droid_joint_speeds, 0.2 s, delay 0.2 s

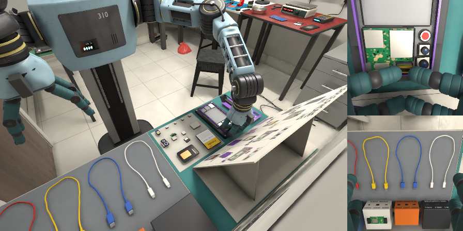R joints 122 46 -102 98 -67 98 141, 463 -198 1046, 0 0 -100, 0 100 0, 112, tips 19 -66 131, 19 66 131, -19 66 131, -19 -66 131. L joints 92 34 -116 62 -82 71 117, 582 301 779, -1 12 -99, 1 99 12, 6, tips 19 11 109, 19 -11 110, -19 -6 108, -19 6 108. Torso joints 622. Base. Camera 809 -123 1297, -59 37 -71, 56 83 -3

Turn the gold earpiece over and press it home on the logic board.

[0.00, 0.00, 0.00, 0.00, 0.00, 0.00, 0.00, 0.00, 0.000, 0.000, 0.000, 0.000, 0.000, 0.000, 0.000, 0.000, 0.000, 0.000, 0.000, 0.000, -0.01, -0.01, 0.00, -0.01, 0.00, -0.01, 0.02, 1.00, 0.000, 0.000, 0.000, 0.000, -0.005, 0.005, 0.000, 0.000, 0.000, 0.000, 0.000, 0.000, 0.000, 0.000, 0.000, 0.00]
